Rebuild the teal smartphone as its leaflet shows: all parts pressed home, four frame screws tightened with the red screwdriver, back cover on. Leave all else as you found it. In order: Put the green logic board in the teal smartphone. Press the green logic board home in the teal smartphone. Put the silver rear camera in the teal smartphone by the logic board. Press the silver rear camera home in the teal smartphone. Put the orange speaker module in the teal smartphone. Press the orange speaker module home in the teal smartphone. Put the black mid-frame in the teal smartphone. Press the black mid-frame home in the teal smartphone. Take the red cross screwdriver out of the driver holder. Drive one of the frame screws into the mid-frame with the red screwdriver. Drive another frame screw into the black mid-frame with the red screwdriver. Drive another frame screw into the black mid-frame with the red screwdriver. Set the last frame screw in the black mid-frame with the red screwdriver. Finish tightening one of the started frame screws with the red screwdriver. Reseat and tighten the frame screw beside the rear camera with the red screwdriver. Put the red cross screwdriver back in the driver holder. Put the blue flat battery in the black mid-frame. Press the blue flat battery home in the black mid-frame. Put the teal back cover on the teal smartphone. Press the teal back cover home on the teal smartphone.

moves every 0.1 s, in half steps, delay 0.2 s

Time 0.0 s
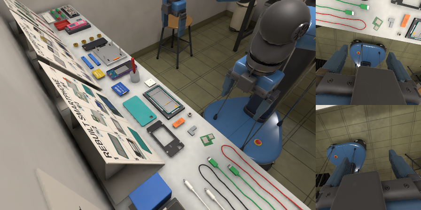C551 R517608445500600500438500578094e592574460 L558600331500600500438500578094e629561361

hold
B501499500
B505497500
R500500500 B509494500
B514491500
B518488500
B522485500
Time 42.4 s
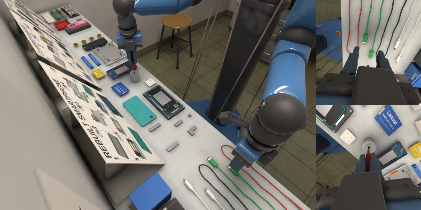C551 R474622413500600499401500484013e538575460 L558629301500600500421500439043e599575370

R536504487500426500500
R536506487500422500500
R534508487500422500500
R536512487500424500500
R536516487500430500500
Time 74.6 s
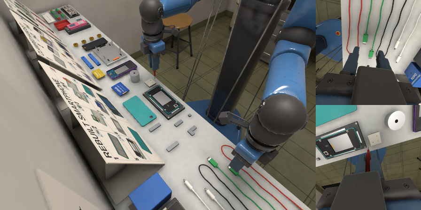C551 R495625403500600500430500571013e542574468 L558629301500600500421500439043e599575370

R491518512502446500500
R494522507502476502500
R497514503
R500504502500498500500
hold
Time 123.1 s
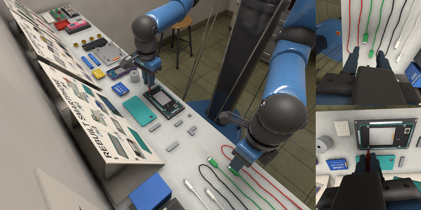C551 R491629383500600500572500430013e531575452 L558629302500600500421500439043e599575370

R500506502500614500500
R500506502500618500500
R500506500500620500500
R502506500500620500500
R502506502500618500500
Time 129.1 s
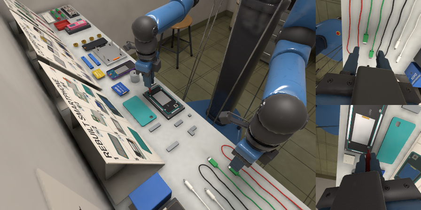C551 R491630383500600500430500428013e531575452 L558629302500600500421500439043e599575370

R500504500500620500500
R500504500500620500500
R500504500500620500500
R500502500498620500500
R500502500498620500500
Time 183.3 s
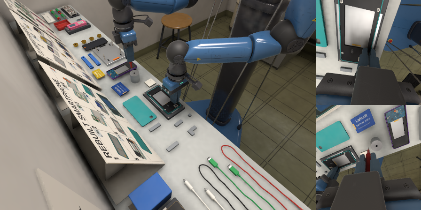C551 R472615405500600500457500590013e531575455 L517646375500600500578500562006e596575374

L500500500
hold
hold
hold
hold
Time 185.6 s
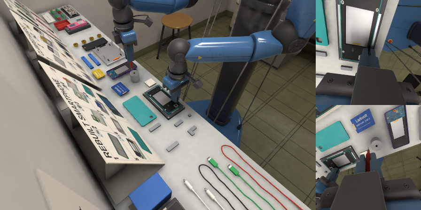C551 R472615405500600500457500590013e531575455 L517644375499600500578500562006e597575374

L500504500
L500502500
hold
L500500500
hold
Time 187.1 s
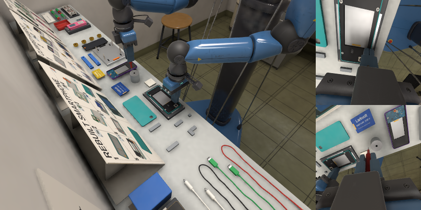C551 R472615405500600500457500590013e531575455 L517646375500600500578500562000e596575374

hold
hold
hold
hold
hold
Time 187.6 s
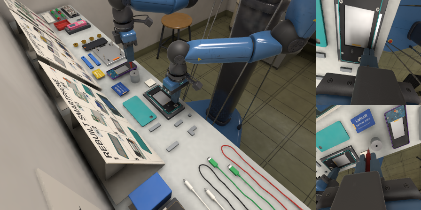C551 R472615405500600500457500590013e531575455 L517646375500600500578500562000e596575374

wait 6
L500498500
hold
hold
hold
hold
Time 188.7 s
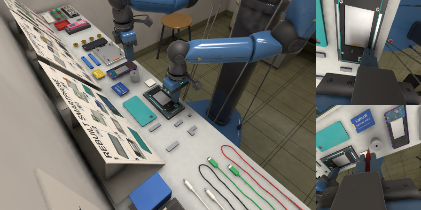C551 R472615405500600500457500590013e531575455 L517646375500600500578500562000e596575374

L500502500
hold
hold
L500504500
hold
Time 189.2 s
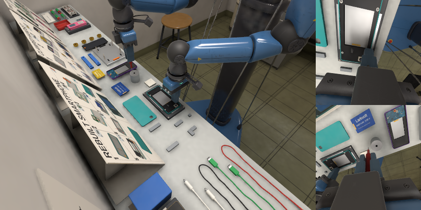C551 R472615405500600500457500590013e531575455 L517646375500600500578500562000e596575374

hold
L500498500500500500510
L502494500500500500508
L500490500
L500488500
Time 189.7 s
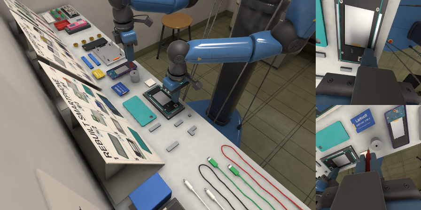C551 R472615405500600500457500590013e531575455 L517645375500600500578500562004e596575374

L500492500
hold
hold
hold
hold
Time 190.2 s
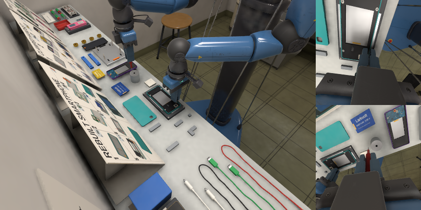C551 R472615404500600500457500590013e531575455 L517644375500600500578500562006e597575374

L498504502
L497510503
L498510502
L500506500
L500504500
hold
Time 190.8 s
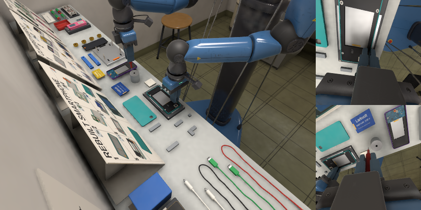C551 R472615405500600500457500590013e531575455 L517646375500600500578500562006e596575374

hold
L500500500500500500497
hold
hold
hold
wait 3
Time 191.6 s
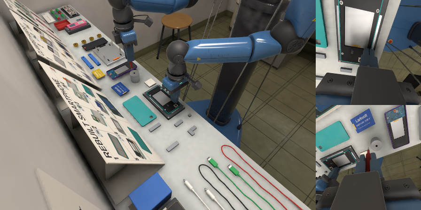C551 R472615405500600500457500590013e531575455 L517646375500600500578500562000e596575374

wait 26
L500498500
hold
hold
hold
hold
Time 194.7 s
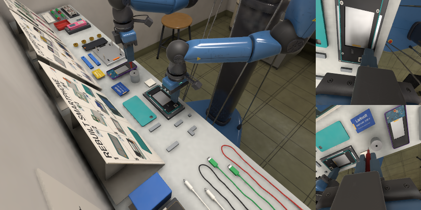C551 R472615405500600500457500590013e531575455 L517646375500600500578500562000e596575374

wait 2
L500498500
L500496502
L497496505
L495500505
L497502503
L500504502
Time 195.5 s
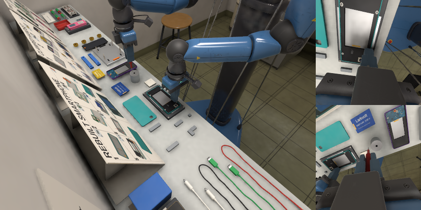C551 R472615405500600500457500590013e531575455 L516645376500600500578500562000e595575374

hold
hold
L500500500
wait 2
L500500498
L502500498
L502500498
L502500498
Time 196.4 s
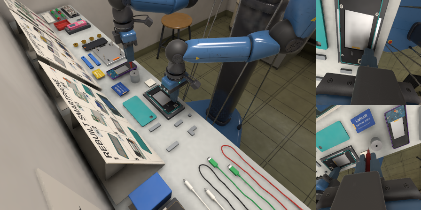C551 R472615405500600500457500590013e531575455 L516646376500600500578500562000e595575374

hold
hold
L500500498
hold
hold
hold
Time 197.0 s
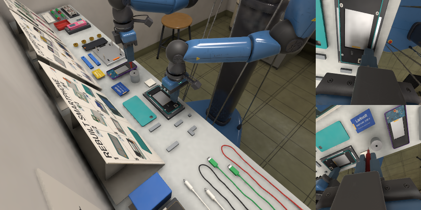C551 R472615405500600500457500590013e531575455 L516646376500600500578500562000e595575374

L502498500
hold
hold
hold
hold
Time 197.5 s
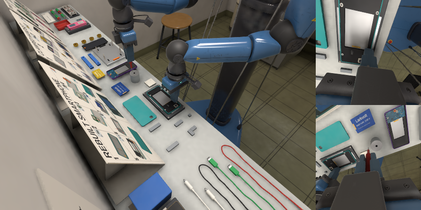C551 R472615405500600500457500590013e531575455 L516646376500600500578500562000e595575374

hold
hold
hold
hold
hold
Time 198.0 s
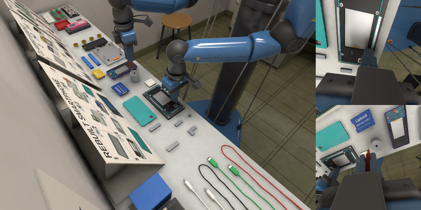C551 R472615405500600500457500590013e531575455 L516646376500600500578500562000e595575374

hold
hold
hold
hold
hold
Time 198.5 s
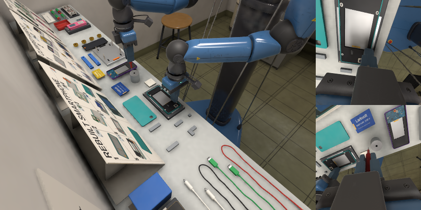C551 R472615405500600500457500590013e531575455 L516646376500600500578500562000e595575374

L500500498
hold
hold
hold
L502498498
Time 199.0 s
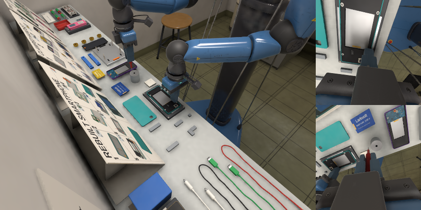C551 R472615405500600500457500590013e531575455 L516646375500600500578500562000e595575374

hold
hold
hold
hold
hold
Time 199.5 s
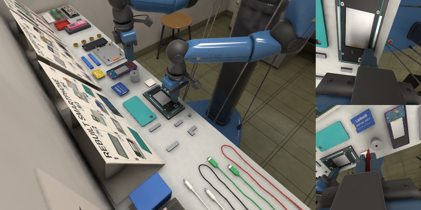C551 R472615405500600500457500590013e531575455 L516645375500600500578500562000e596575374

L500498502
hold
L497498503
hold
L497500503
L498502502
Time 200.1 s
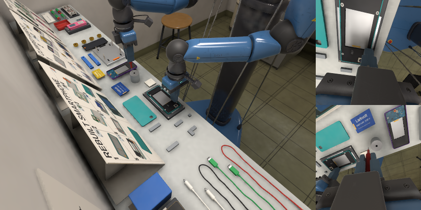C551 R472615404500600500457500590013e531575455 L516645376500600500578500562000e595575374

L500504500
hold
hold
L500500500
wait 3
L502500498
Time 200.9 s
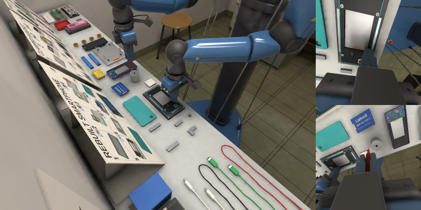C551 R472615405500600500457500590013e531575455 L516646376500600500578500562000e595575374

hold
L503500497
hold
hold
hold
L502498498
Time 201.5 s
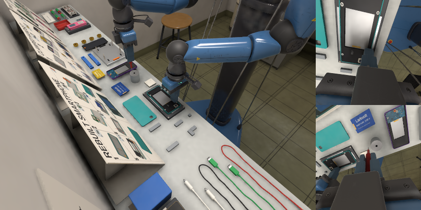C551 R472615405500600500457500590013e531575455 L516646375500600500578500562000e595575374

hold
hold
hold
hold
hold
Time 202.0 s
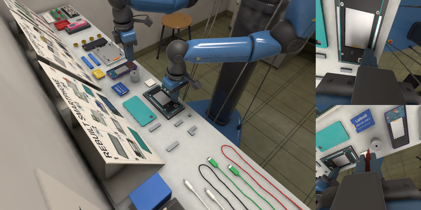C551 R472615405500600500457500590013e531575455 L516646375499600500578500562000e596575374

hold
hold
hold
hold
hold
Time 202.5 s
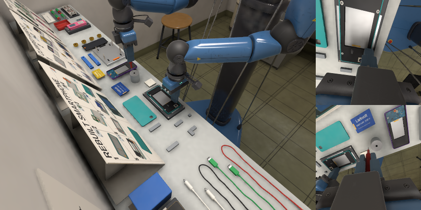C551 R472615404500600500457500590013e531575455 L517646375500600500578500562000e596575374

hold
hold
L500500500
hold
hold
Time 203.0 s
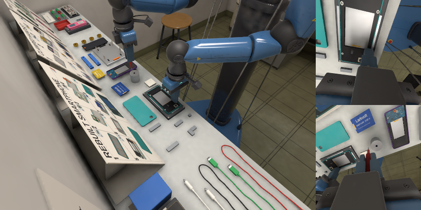C551 R472615405500600500457500590013e531575455 L517646375500600500578500562000e596575374

hold
hold
hold
hold
hold
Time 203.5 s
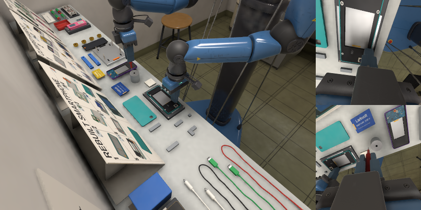C551 R472615405500600500457500590013e531575455 L516646375500600500578500562000e596575374

hold
hold
hold
L498498502
L497496503
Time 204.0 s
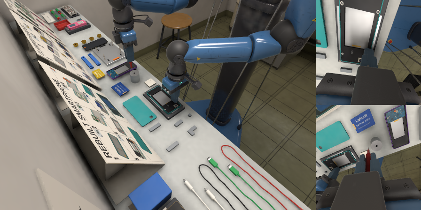C551 R472615405500600500457500590013e531575455 L516646375500600500578500562000e596575374

L500494502
L502492498
L503492497
hold
hold
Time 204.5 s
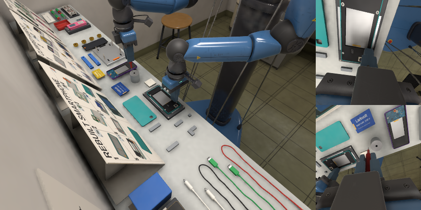C551 R472615405500600500457500590013e531575455 L516644375500600500578500562000e596575374

hold
L500498498500500500508
L502498498
L503498497
L503500497
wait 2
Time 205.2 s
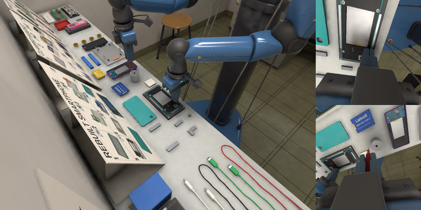C551 R472615405500600500457500590013e531575455 L517644374500600500578500562006e596575373

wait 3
L500502502
L502506502
L502508500
L500506500
L500504500
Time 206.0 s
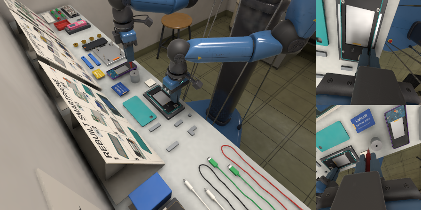C551 R472615405500600500457500590013e531575455 L517645375500600500578500562006e596575374

L500502500
hold
L500500500
hold
hold
L500500500500500500497
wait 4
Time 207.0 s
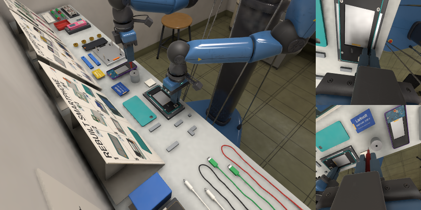C551 R472615405500600500457500590013e531575455 L517646375500600500578500562006e596575374

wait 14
L500498500
hold
L500496500
L500494500
L500494500
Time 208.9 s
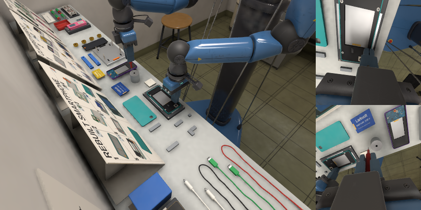C551 R472615405500600500457500590013e531575455 L517645375500600500578500562000e596575373

L500490500
L500486500
hold
hold
hold
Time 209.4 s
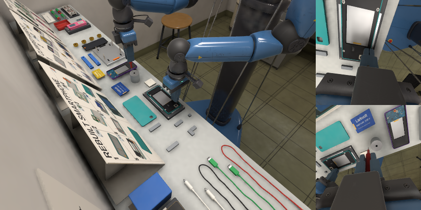C551 R472615405500600500457500590013e531575455 L517643375500600500578500562000e597575374

R506500493493500496500 L502492498
R510502484484498490500 L503484497
R513502478479496485500 L503480497509494498500
R518502475473496484500 L505478497517488498500
R519502471469496481500 L505474495523484497500
